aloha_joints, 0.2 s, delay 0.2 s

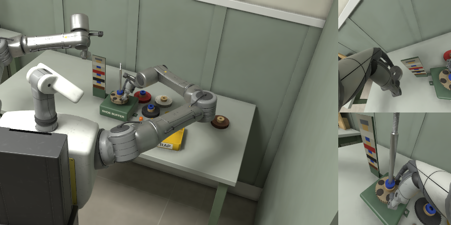R joints 71 65 -70 92 -95 39 -131, 687 -153 844, -4 46 -89, 100 8 0, 28, tips 15 20 122, 17 82 123, 7 47 80, -11 44 71. L joints 93 38 -64 98 63 -99 86, 704 28 1028, 0 0 -100, -98 -20 0, 26, tips 15 -20 122, 17 -78 124, 7 -49 68, -11 -47 60. Torso joints 558. Base. Camera -850 -347 1929, 80 -2 -60, 5 -99 10
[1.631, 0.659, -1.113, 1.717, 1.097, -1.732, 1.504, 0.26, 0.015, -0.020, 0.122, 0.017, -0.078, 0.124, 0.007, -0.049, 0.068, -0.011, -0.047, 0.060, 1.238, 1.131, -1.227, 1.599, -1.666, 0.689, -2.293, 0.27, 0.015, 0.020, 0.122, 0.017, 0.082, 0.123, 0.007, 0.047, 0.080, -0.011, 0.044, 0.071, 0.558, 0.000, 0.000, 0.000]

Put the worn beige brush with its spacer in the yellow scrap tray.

[1.632, 0.659, -1.112, 1.717, 1.098, -1.733, 1.504, 0.11, 0.016, -0.031, 0.120, 0.019, -0.066, 0.121, 0.007, -0.049, 0.068, -0.011, -0.047, 0.060, 1.245, 1.103, -1.235, 1.610, -1.717, 0.687, -2.233, 0.28, 0.015, 0.020, 0.122, 0.017, 0.081, 0.123, 0.007, 0.047, 0.080, -0.011, 0.044, 0.071, 0.559, 0.000, 0.000, 0.000]
